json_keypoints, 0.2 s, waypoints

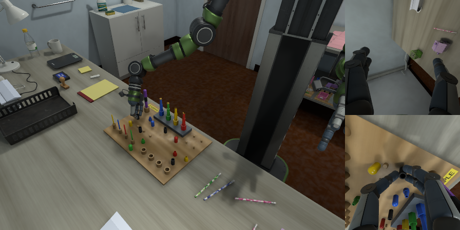R 468 -532 40, 0 0 -100, -93 -37 0, 9, tips 0 -15 145, 12 9 147, -12 11 147. L 546 222 406, 86 0 -51, -51 0 -86, 126, tips 0 75 145, 12 -74 147, -12 -74 147. Base. Camera 1047 142 775, -60 -46 -65, -60 80 -1
{"right": {"points": [468.5, -531.9, 159.6, 481.4, -526.6, 39.5, 454.9, -537.3, 39.6], "thumb": [0.0, -15.3, 145.4], "index": [11.5, 9.3, 146.9], "middle": [-11.5, 11.4, 146.9]}, "left": {"points": [442.6, 221.4, 467.3, 508.2, 221.5, 343.0, 583.1, 221.6, 468.5], "thumb": [0.0, 75.2, 145.4], "index": [11.5, -74.1, 146.5], "middle": [-11.5, -74.1, 146.5]}, "base": [0.0, 0.0, 0.000]}

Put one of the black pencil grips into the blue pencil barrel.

{"right": {"points": [468.3, -532.2, 159.9, 477.2, -528.5, 39.9, 458.6, -535.9, 40.0], "thumb": [0.0, -9.7, 143.8], "index": [11.5, 8.1, 146.6], "middle": [-11.5, 7.4, 145.9]}, "left": {"points": [442.8, 221.3, 467.2, 508.4, 221.4, 343.0, 583.3, 221.4, 468.5]}, "base": [0.2, 0.0, 0.000]}
